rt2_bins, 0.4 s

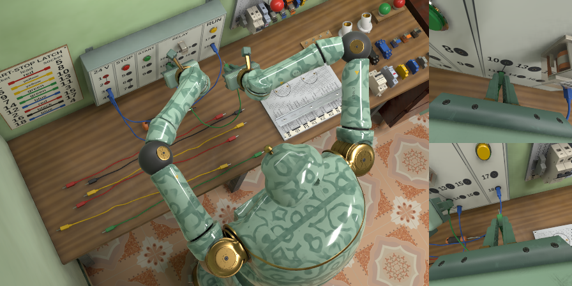R 553 -164 1022, 68 -11 -73, -15 -99 0, 11. L 675 -23 991, 67 -10 -73, -14 -99 0, 11. Base. Camera 18 493 2606, 21 -27 -94, -60 -79 10

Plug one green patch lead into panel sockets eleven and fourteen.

0 128 128 128 128 128 128 255 119 129 128 128 127 128 195 129 128 128
